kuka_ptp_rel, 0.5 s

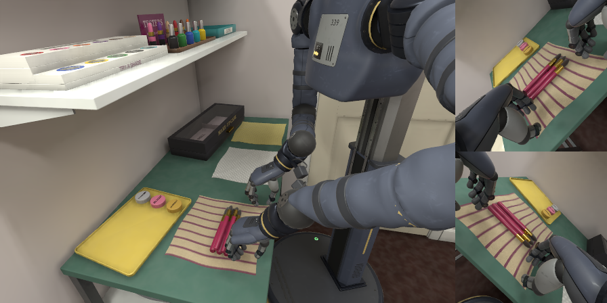R joints -2 -3 -65 99 -39 -91 74, 308 77 504, 0 0 -100, 97 -23 0, 24, tips 15 28 124, 21 66 125, 4 66 125, -12 67 122, -27 69 110. L joints 66 64 -122 112 1 -22 72, 388 243 504, 0 0 -100, -79 61 0, 24, tips 15 -27 124, 21 -66 125, 4 -67 125, -12 -67 122, -28 -69 109. Torso joints 829. Base. Camera 476 633 1021, -11 -86 -50, -99 16 -6

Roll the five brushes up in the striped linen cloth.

R: PTP_REL {A1 1.20, A2 0.93, A3 -1.55, A4 -3.28, A5 1.25, A6 1.78, A7 3.62}
R: GRIP(23.9)
L: PTP_REL {A1 -4.81, A2 -1.45, A3 2.90, A4 -3.38, A5 -3.96, A6 1.02, A7 2.60}
L: GRIP(23.9)
